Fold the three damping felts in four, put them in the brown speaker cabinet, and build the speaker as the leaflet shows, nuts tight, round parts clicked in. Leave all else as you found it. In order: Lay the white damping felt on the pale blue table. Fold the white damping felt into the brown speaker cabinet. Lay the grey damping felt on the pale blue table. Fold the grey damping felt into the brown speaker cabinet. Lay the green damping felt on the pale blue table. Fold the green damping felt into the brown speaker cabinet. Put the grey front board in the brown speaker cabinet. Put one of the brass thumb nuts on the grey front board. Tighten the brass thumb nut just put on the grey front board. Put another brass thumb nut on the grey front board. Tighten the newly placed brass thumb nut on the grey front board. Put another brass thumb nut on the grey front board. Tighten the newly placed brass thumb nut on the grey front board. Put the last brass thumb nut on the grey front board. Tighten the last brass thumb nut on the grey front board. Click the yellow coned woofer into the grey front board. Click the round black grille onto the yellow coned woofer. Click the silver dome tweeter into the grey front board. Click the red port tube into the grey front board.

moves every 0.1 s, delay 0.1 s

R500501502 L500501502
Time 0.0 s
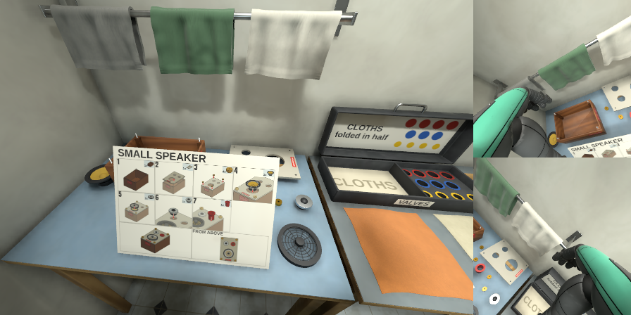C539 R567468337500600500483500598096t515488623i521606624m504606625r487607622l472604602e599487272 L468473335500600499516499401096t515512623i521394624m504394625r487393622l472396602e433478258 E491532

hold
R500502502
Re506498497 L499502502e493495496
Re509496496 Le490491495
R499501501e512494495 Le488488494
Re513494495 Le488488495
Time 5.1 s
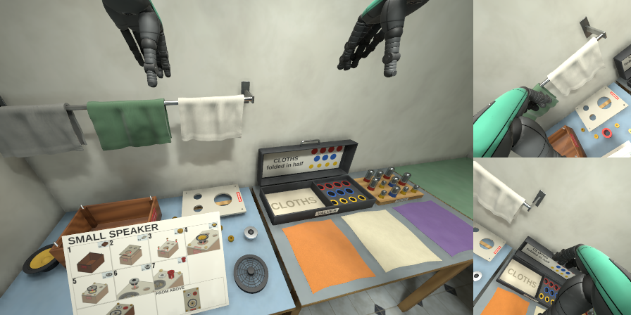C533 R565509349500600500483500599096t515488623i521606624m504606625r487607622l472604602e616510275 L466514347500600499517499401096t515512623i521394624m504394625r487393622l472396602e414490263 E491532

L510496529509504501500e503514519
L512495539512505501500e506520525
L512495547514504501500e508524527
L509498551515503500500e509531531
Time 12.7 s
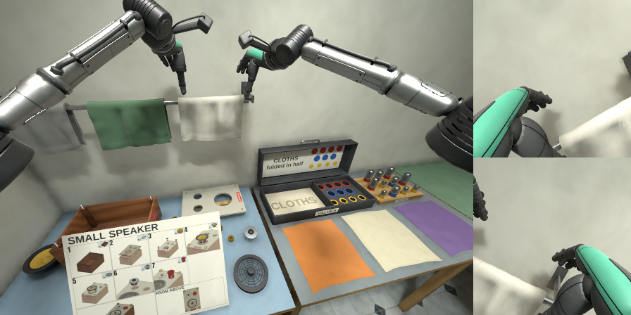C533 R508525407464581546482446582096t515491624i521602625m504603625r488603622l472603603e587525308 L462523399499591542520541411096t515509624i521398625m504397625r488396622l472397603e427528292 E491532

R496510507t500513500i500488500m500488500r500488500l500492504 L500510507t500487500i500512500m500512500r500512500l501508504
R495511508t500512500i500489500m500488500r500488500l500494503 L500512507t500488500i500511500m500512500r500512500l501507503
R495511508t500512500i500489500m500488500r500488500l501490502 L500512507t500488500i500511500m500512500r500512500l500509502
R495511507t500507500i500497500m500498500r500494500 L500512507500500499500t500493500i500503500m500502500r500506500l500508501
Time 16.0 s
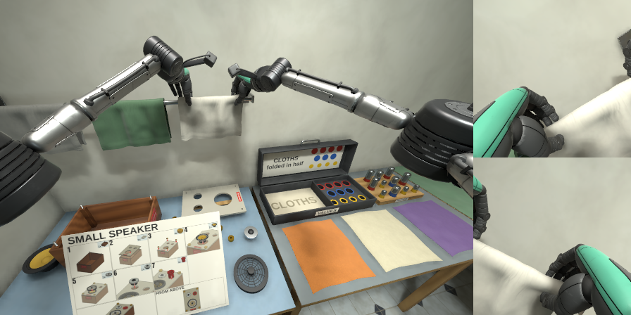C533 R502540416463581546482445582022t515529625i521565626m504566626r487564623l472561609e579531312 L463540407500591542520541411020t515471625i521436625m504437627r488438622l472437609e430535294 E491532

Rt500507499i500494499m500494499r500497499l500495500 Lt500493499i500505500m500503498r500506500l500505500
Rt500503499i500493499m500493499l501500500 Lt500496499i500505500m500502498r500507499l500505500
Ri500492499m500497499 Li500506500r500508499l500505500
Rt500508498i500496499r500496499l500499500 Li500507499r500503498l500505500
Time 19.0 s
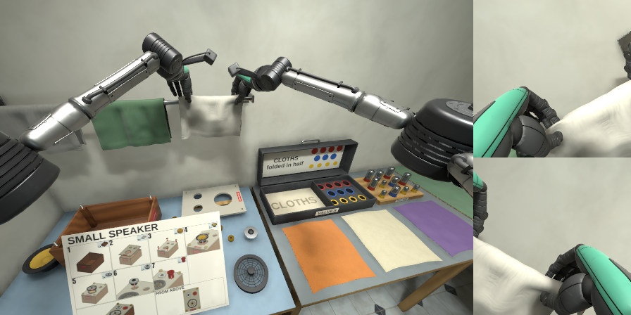C533 R502540416463581546481445582020t515530625i521564626m504564626r487564623l473559609e579530312 L463539406500591542520541411008t515465624i521443626m504441625r487442622l472445609e429535294 E491532

R500497499 L500502501
Rr500497499 L500501501
R500496499 L499500501
R500496499t501512497i500493498
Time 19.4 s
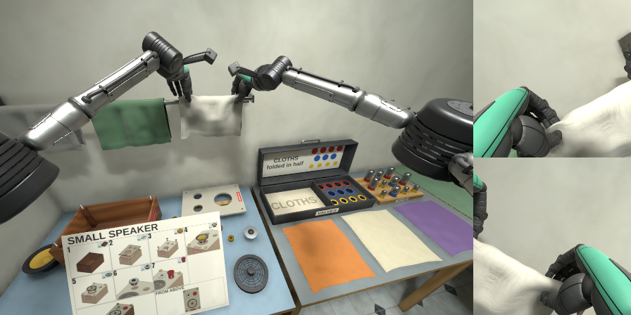C533 R502540415463581546481446582019t515530625i521564626m503564627r487564622l473558609e579530312 L463539406500591542520541411007t515464624i521443625m504442624r488443622l472445609e429535294 E491532

R500497499t501513497i500493498 L500500501
R500498500t501513496i500493498m501494498 L500500501
R500500501t501513496i500494498r501497499 L500500501
R499501502 L499500502
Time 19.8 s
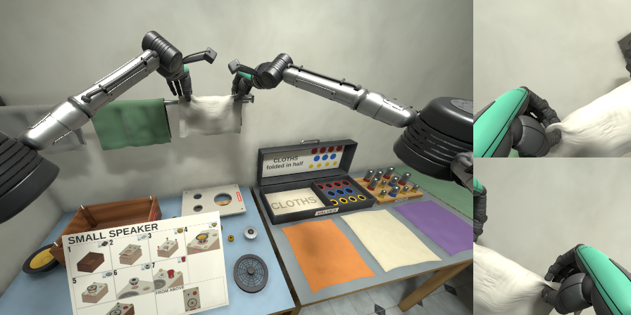C533 R502538415463581546482445582011t516535624i521559625m504562626r487563622l473558609e580530312 L463538406500591542520541411004t515462623i521444625m504442624r488444621l472445609e429534295 E491532

R499501503
L500500502
R499500502 L500500502
L500499502
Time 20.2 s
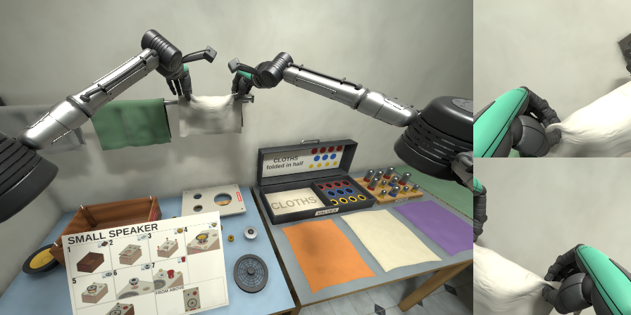C533 R502537414463581546482445582008t516537623i521558624m504561625r488561621l473558609e580530312 L463537406500591542520541411004t515462623i521444625m504442624r488444621l472445609e429534294 E491532

R500500502
R500500502m500497499 L500500502
R500500502 L500500501
R500500502 L500499501
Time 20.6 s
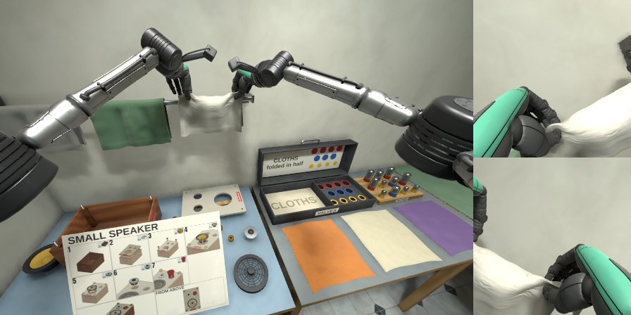C533 R502537414463581546482445582005t516539623i521558624m504560625r488561621l473558609e580529312 L463537406500591542520541411004t515462623i521444625m504442624r488444621l472445609e429534294 E491532

R500500501
R500499501 L500500501
L500500501
R499500501 L500499501
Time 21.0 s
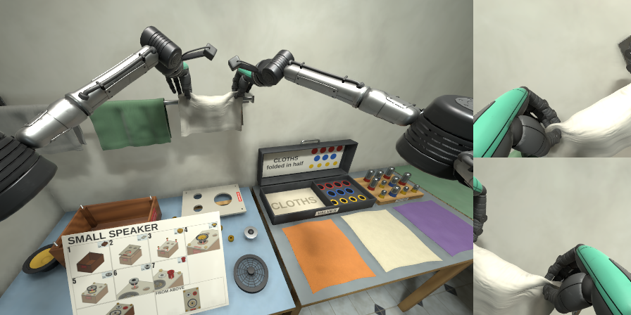C533 R502536414463581546482445582004t516539623i521558624m504559625r488560621l473558609e580529311 L463536405500591542520541411004t515462623i521444625m504442624r488444621l472445609e429534294 E491532

R499500501i500496499
hold
hold
hold
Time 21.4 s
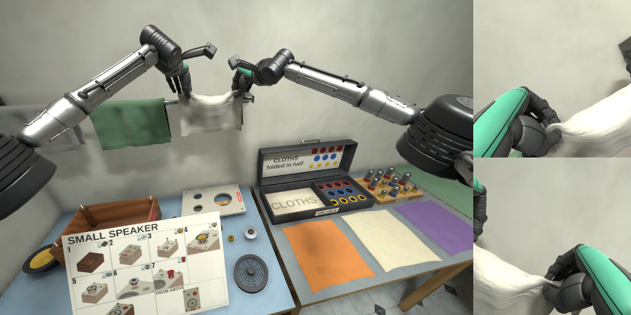C533 R502536414463581546482445582004t516539623i521558624m504559625r488560621l473558609e580529311 L463536405500591542520541411004t515462623i521444625m504442624r488444621l472445609e429534294 E491532

hold
hold
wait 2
R500498501t501513495i499493497m500496498r500499500l500499500 L500498501t502485494i500509496m500503499r500501499
R501494500t502522490i499488495m500494497r500498499 L500494500t503476490i499514494m501505498r500503499
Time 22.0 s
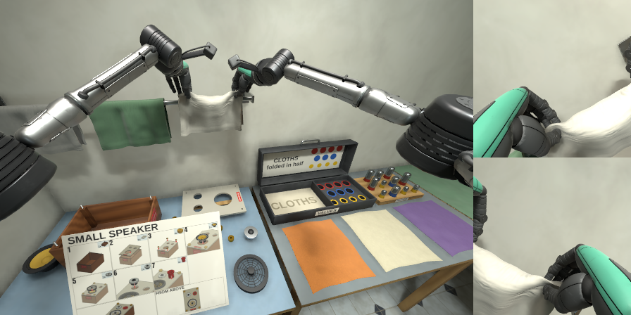C533 R502536414463581546482445582004t516539623i521558624m504559625r488560621l473558609e580529311 L463536405500591542520541411004t515462623i521444625m504442624r488444621l472445609e429534294 E491532

R501488498r500498499 L500488498r500502499e496491497
R501484496r500498499l500499500 L501484496
R501480494t502521490r500499500 L501480494t503476489i499515494m500506498l500501500
R502479494i499487495l500499500 L501480494
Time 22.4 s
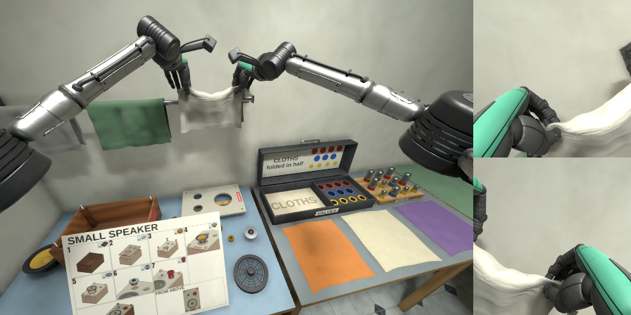C533 R502532413463581546482445582002t516541622i521558624m504558624r488559620l473557609e581527311 L463532404500591542520541411002t515460623i521444625m505443624r488446620l472445609e429531293 E491532

R502479495l500499500 L501478494
R502480495r500499500e504488496 L501479494i500516494m500507498l500501500
R502481494t503521490e505488495 L501481493
R503482491m500494498 L502483491t504475489m500507497
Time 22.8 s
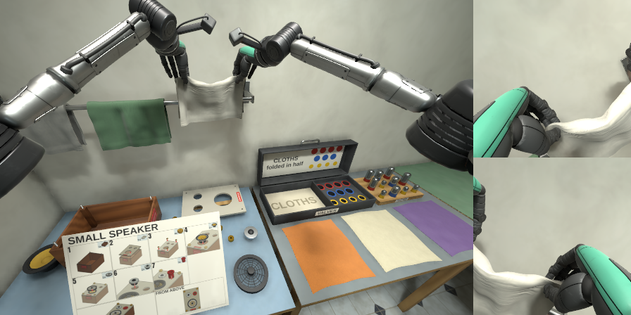C533 R503523409463581546482445582002t515541622i520558624m504558624r488558620l473556609e581524310 L464522401500591542520541411002t515460623i520444625m504443625r488446620l472446609e429527293 E491532

R503487485499500500500 L503487486i498516494l501501500
R504489480r500499500 L504488481i498516493
R505493477t503522490i500486495l500499500 L505492477t503474488i499517493m501507497l500501500
R505493475 L506494475l500501500
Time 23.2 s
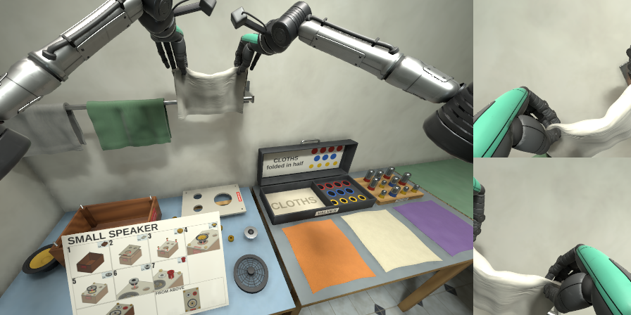C533 R505516403463581546482446582002t515541622i520558624m504557624r488557620l473556609e585521307 L465516394500591542520541411002t515460623i520444626m503443625r488446620l473447609e427525292 E491532

R505494475 L506495474
R506495475r500499500e520496488 L505496474e485497493
R505499474e520496487 L505499475499501501500
R505503473 L504503476
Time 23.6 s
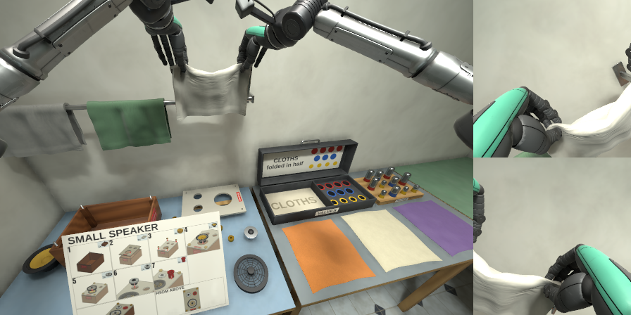C533 R507513392463581546482445582002t516541622i520558625m504557624r488556620l473555609e593520304 L468513383500591542520541411002t516460624i523445626m504443625r488446620l473448609e421525290 E491532

R504509473500501499500 L504510477498502500500
R504515474500502499500 L504515478498503500500
R503519473500502499500r500499500 L504518479498503501500
R503520473500501499500 L503520479499503501500
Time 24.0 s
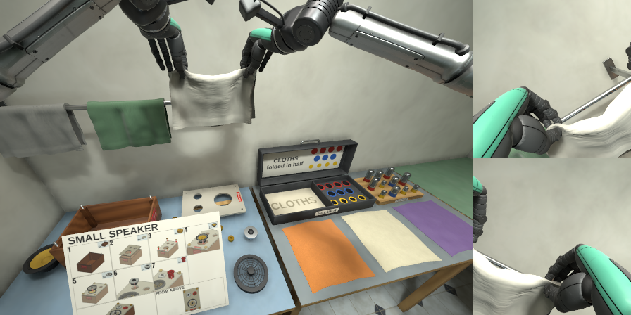C533 R509516380465581547483445582002t516541622i520558625m504557624r488555620l473555609e600521299 L469516373500591541517540410002t516460624i523445626m504443625r488446620l473448609e415527287 E491532

R503519473500501498500 L503520479499503501500
R504519473500502498500 L503519479499503501500
R503518473500502499500r500499500e514503488 L503518480498502501500
R503517476500502499500i500485495m501494497e513501488 L502517481498502501500
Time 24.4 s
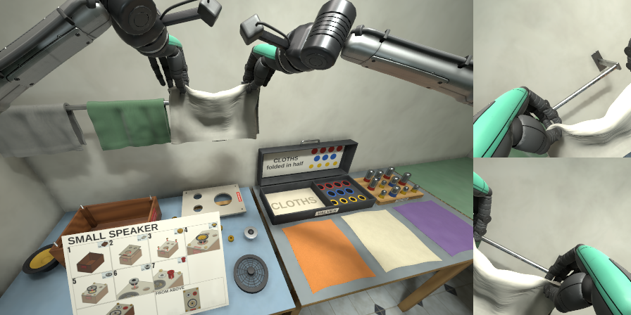C533 R511524368467581549484444582002t516541622i520558625m504557625r488554620l473555609e607524295 L471524363501591540513540409002t516460624i523445626m504443625r488446620l473448609e409533285 E491532

R502513482 L502514486
R501510489l500499500 L501510492499502500500
R500505495500500499500t502523489m500493497 L501505497
hold
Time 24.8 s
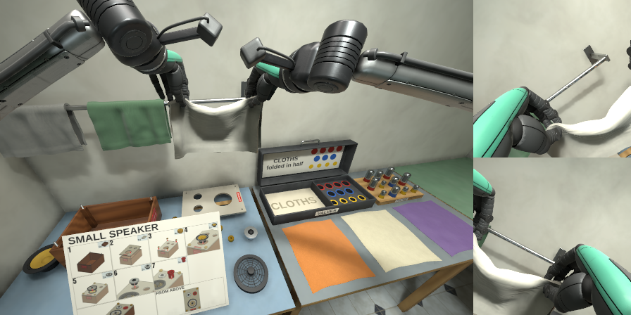C533 R512529360469581550485444582002t516541623i522558625m504557624r488554620l473554609e610525292 L472529357501592539511539409002t516460624i523445626m504443625r488446620l473448609e406536283 E491532

hold
R500501502 L500501502
hold
hold
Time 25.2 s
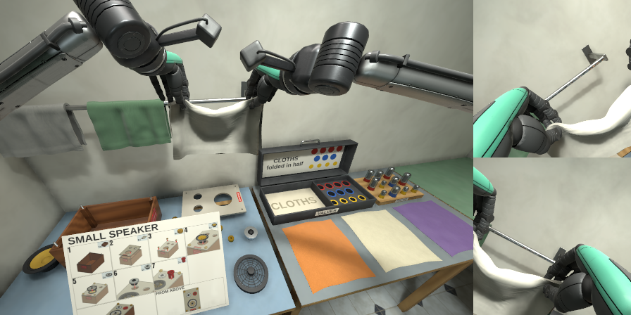C533 R512529359470581550485444581002t516541623i522558625m504557624r488553620l473554609e611526292 L472529356501592539510539408002t517461624i523445626m504443625r488446620l473448609e406536283 E491532

hold
hold
hold
hold
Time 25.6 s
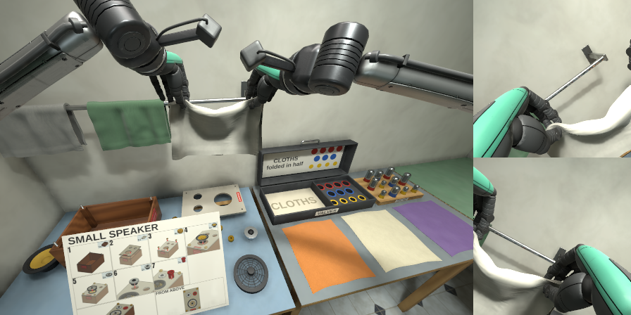C533 R512529359470581550484444581002t516541623i522558625m504557624r488553620l473554609e611526292 L472529356501592539510539408002t517461624i523445626m504443625r488446620l473448609e406536283 E491532

hold
hold
hold
hold
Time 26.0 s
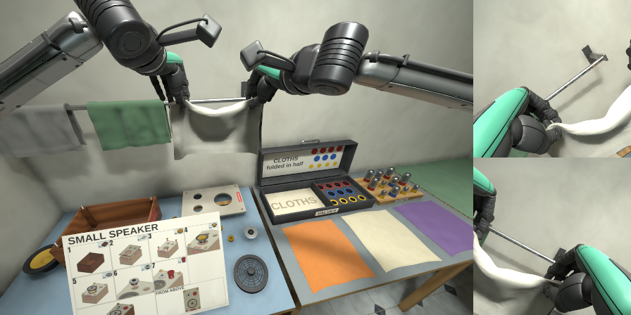C533 R512529359470581550485444581002t516541623i522558625m504557624r488553620l473554609e611526292 L472529356501592539510539408002t517461624i523445626m504443625r488446620l473448609e406536283 E491532

hold
hold
hold
hold
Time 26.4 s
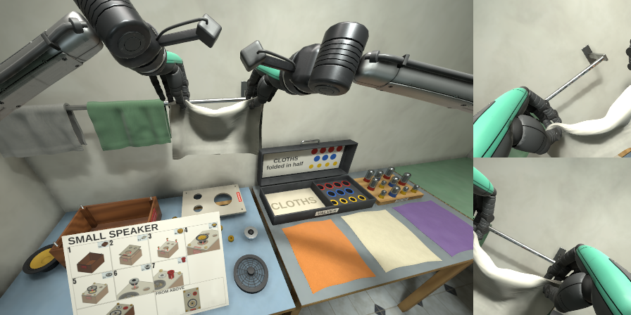C533 R512529359470581550484444581002t516541623i522558625m504557624r488553620l473554609e611526292 L472529356501592539510539408002t517461624i523445626m504443625r488446620l473448609e406536283 E491532

hold
hold
hold
hold
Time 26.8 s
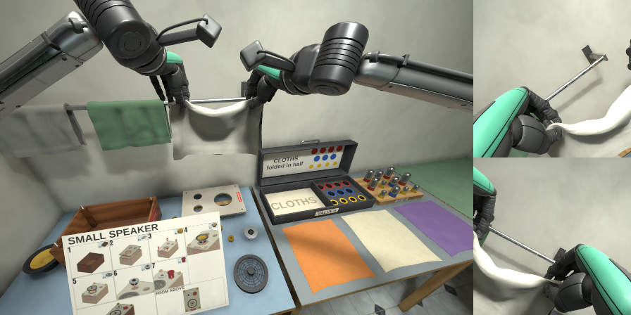C533 R512529359470581550484444581002t516541623i522558625m504557624r488553620l473554609e611526292 L472529356501592539510539408002t517461624i523445626m504443625r488446620l473448609e406536283 E491532

hold
hold
hold
hold
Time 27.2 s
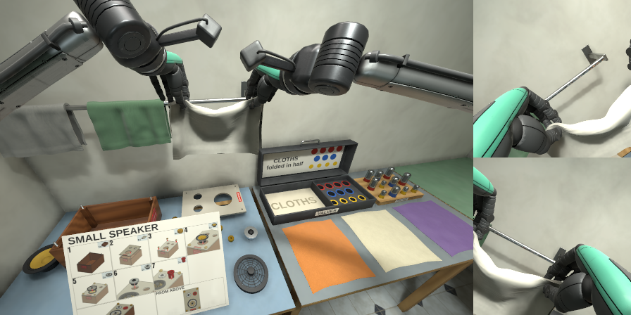C533 R512529359470581550484444581002t516541623i522558625m504557624r488553620l473554609e611526292 L472529356501592539510539408002t517461624i523445626m504443625r488446620l473448609e406536283 E491532

hold
hold
hold
hold
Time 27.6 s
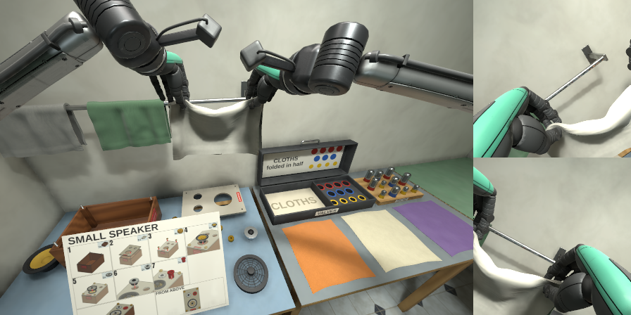C533 R512529359470581550484444581002t516541623i522558625m504557624r488553620l473554609e611526292 L472529356501592539510539408002t517461624i523445626m504443625r488446620l473448609e406536283 E491532

hold
hold
Le501504501
Le509517507
Le518531512
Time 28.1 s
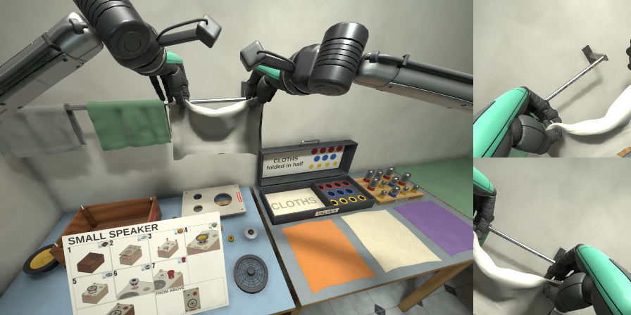C533 R512530359470581550484444581002t516541623i522558625m504557624r488553620l473554609e611526292 L472530356501592539510539408002t516461624i523445626m504443625r488446620l473448609e406537283 E491532

Le525538514
Le527536512
Le532535511
Le536533509
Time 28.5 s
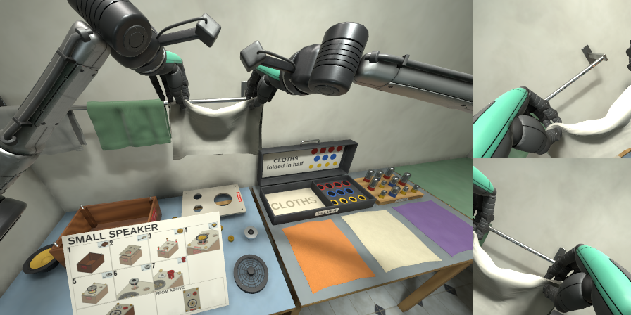C533 R512530359470581550484444582002t516541623i522558625m504557624r488553620l473554609e611526292 L472529356502592539510538408002t517461624i523445626m504443625r488446620l473448609e415550288 E491532

Le539531507
L500501501501499501500e541528505
Le543525503
L501501502500500501500e533516501
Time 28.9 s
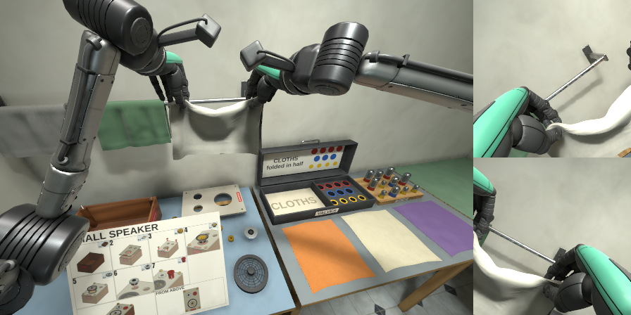C533 R512529359470581550484444581002t516541623i522558625m504557624r488553620l473554609e611525292 L472529356501592539511539408002t516460624i523445626m504443625r488446620l473448609e430563291 E491532

Le516506500
hold
L499501501
hold
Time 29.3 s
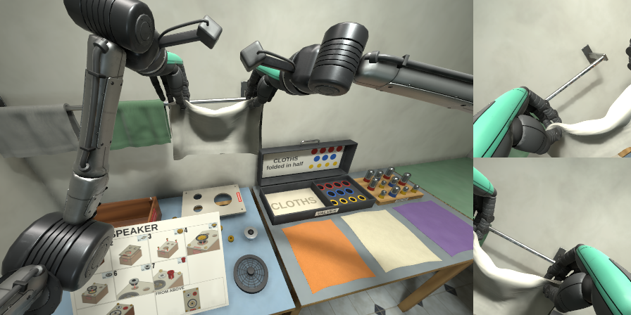C533 R512530359470581550484444581002t516541623i522558625m504557624r488553620l473554609e610526292 L472530356501592539510539408002t517460624i523445626m504443625r488446620l473448609e439568291 E491532

hold
B502503505
B506511519
B511521537
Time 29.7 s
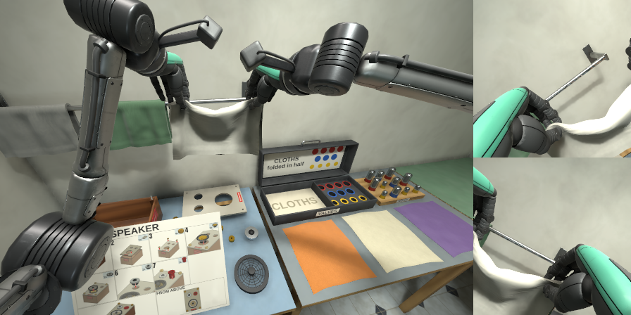C533 R512530360469581550485444581002t516541623i522558625m504557624r488553620l473554609e610526291 L472529356501592539510539408002t517460624i523445626m504443625r488446620l473448609e439568292 E491532

B514529551
B515532555
B514529549
B510520534
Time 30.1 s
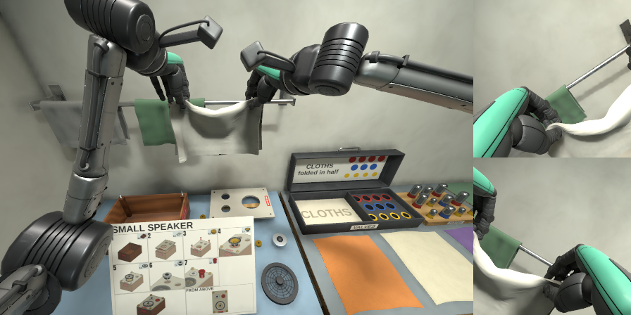C533 R512530359469581550485444582002t516541623i522558625m504557624r488553620l473554609e610526291 L472530356501592539510539408002t516461624i523445626m504443625r488446620l473448609e438568291 E491532

hold
B501500503
B501499501
R506501501500500501500 B502501504
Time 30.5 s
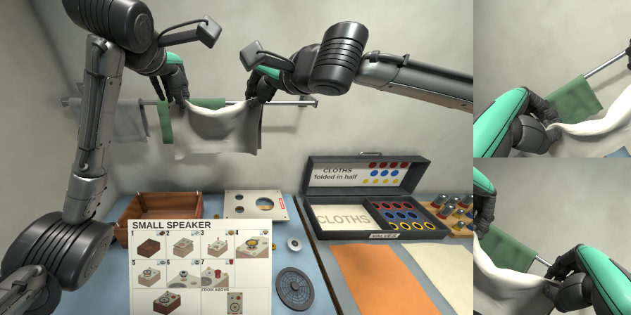C533 R512529359470581550484444581002t516541623i522558625m504557624r488553620l473554609e611526292 L472529356501592539510539408002t516460624i523445626m504443625r488446620l473448609e439568292 E491532

B503503506
B504504507
B505506508
B505506510
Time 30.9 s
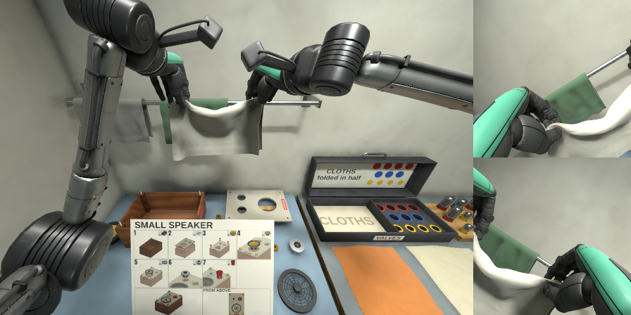C533 R513530359470581550485444582002t516541623i522558625m504557624r488553620l473554609e612526290 L472530356501592539510539408002t516460624i523445626m504443625r488446620l473448609e440568290 E491532

B504506511
B504506512
Lm500508497 B504507513
R498500497 B504508514
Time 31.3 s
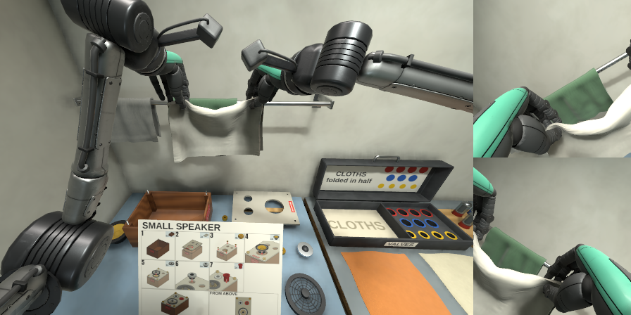C533 R513530358469581550485444582002t516541623i522558625m504557624r488553620l473554609e611526288 L472530355501592539510539408002t516460624i523445626m504443625r488446620l473448609e439568289 E491532

B503509515
Ll500501500 B504510516
B504510517
B504510517
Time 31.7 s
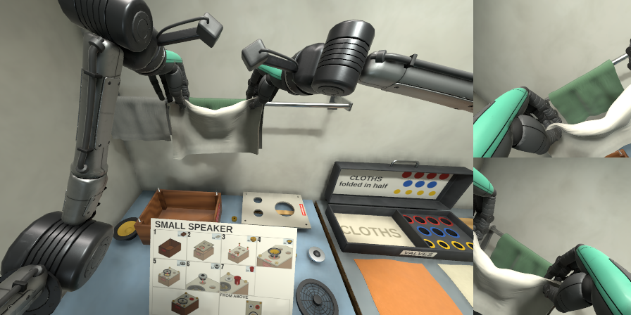C533 R513530357469581550485444582002t516541623i522558625m504557624r488553620l473554609e613526287 L472530354501592539510539408001t516461624i523445626m504444625r488446620l472449609e440568288 E491532

B504510517
B505510517
B505510518
B505510518
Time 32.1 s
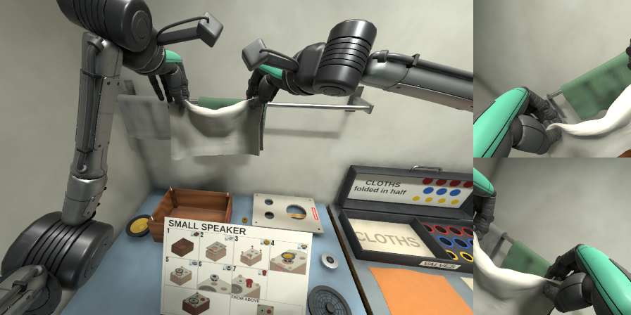C533 R513530357469581550485444582002t517541623i522558625m504557624r488553620l473554609e613526286 L472530354501592539510539408001t516461624i523445626m504444625r488446620l472449609e440568288 E491532

B505510518
B505510517
B504510517
B504509516
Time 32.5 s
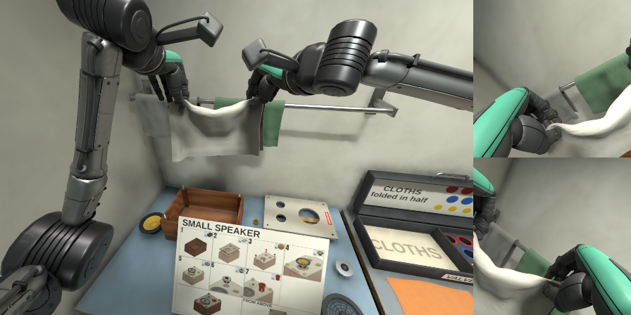C533 R513530357469581550485444582002t517541623i522558625m504557624r488553620l473554609e613526286 L473530354501592539510539408001t516461624i523445626m504444625r488446620l472449609e440568288 E491532

B504509515
B505508514
B504508514
B504507513
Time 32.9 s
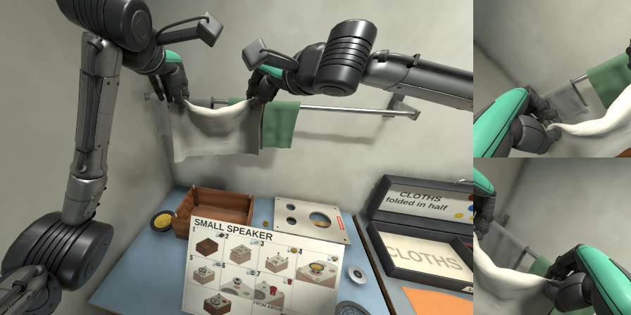C533 R513530357469581550485444582001t517541623i522558625m504557624r488553620l473554609e613526287 L473530354501592539510539408001t515460624i523445626m504444625r488446620l472449609e440568288 E491532

B503507512
B503506510
B503505509
B503504508
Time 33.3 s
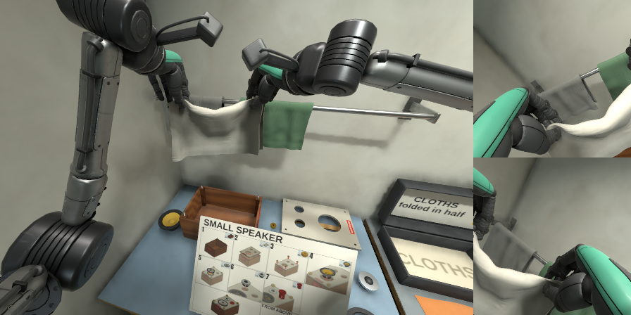C533 R513530357470581550485444582001t517541623i522558625m504557624r488553620l473554609e613526287 L473530354501592539510539408001t515460624i523445626m504444625r488446620l472449609e440568288 E491532

B502503507
hold
R502501500 L502501500
hold
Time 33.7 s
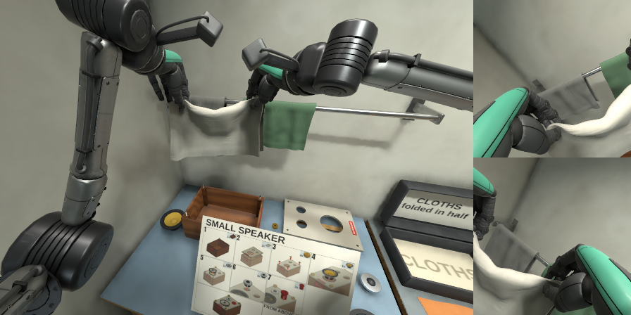C533 R513530357470581550485444581001t517541623i522558625m504557624r488553620l473554609e612526287 L473530353501592539510539408001t515460624i523445626m504444625r488446620l472449609e439568288 E491532

hold
hold
hold
hold
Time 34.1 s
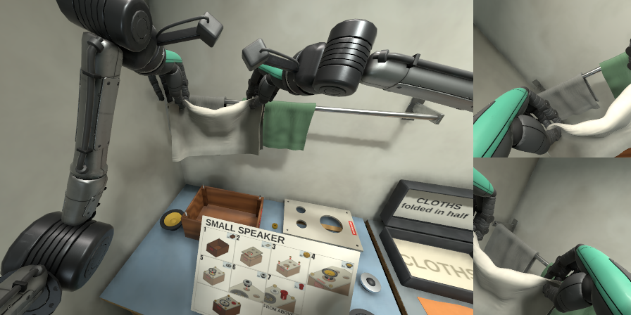C533 R513530357469581550485444582001t517541623i522558625m504557624r488553620l473554609e612526288 L473530354501592539510539408001t515460624i523445626m504444625r488446620l472449609e439568288 E491532

hold
hold
hold
hold
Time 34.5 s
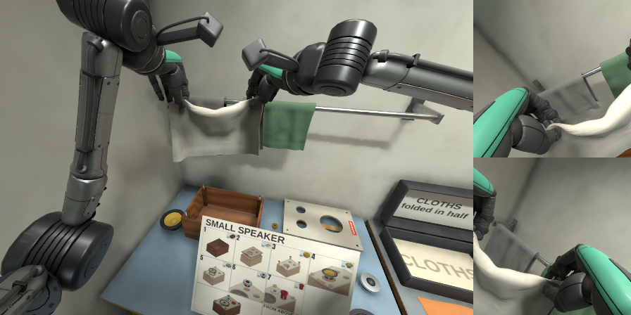C533 R513530357469581550485444582001t517541623i522558625m504557624r488553620l473554609e612526288 L473530354501592539510539408001t515460624i523445626m504444625r488446620l472449609e439568288 E491532

hold
hold
hold
hold
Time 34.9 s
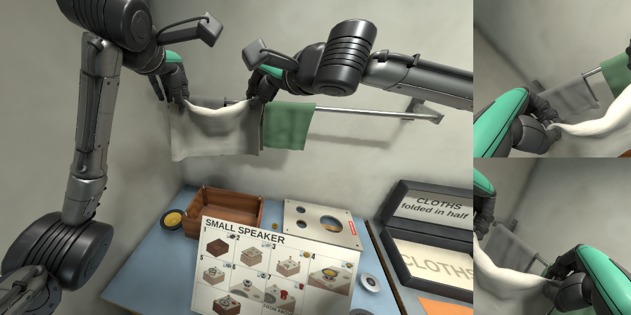C533 R513530357469581550485444582001t517541623i522558625m504557624r488553620l473554609e612526288 L473530354501592539510539408001t515460624i523445626m504444625r488446620l472449609e439568288 E491532

hold
hold
hold
B500499499
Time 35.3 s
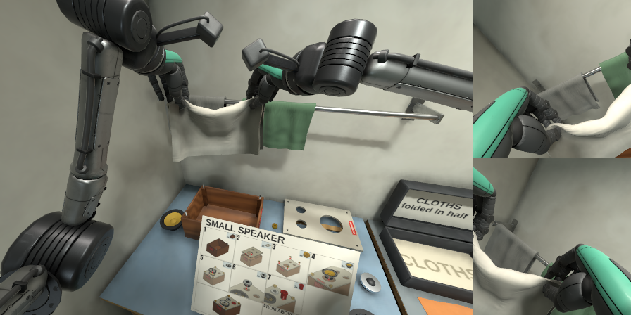C533 R513530357469581550485444582001t517541623i522558625m504557624r488553620l473554609e612526288 L473530354501592539510539408001t515460624i523445626m504444625r488446620l472449609e439568288 E491532

B499499497
B500500500
hold
hold
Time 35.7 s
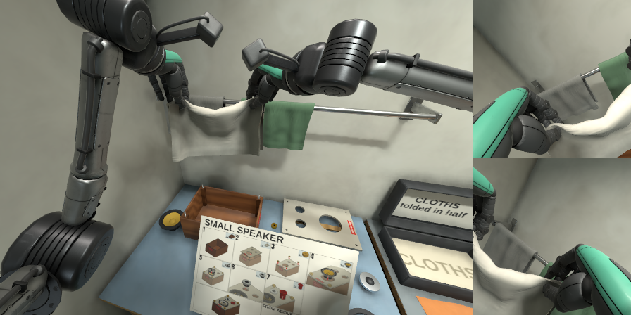C533 R513530357469581550485444581001t517541623i522558625m504557624r488553620l473554609e612526287 L473530354501592539510539408001t515460624i523445626m504444625r488446620l472449609e439568288 E491532

B500500499
hold
hold
hold
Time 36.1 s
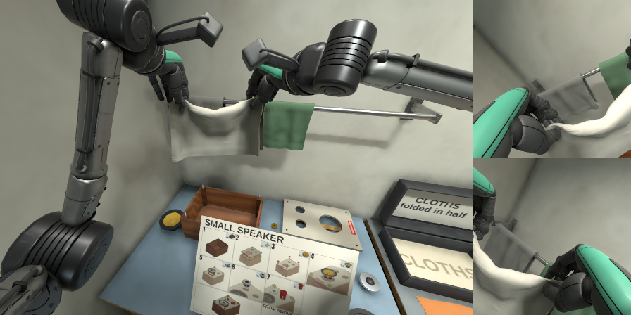C533 R513530357469581550485444581001t517541623i522558625m504557624r488553620l473554609e612526288 L473530354501592539510539408001t515460624i523445626m504444625r488446620l472449609e439568288 E491532

hold
hold
hold
R500501500
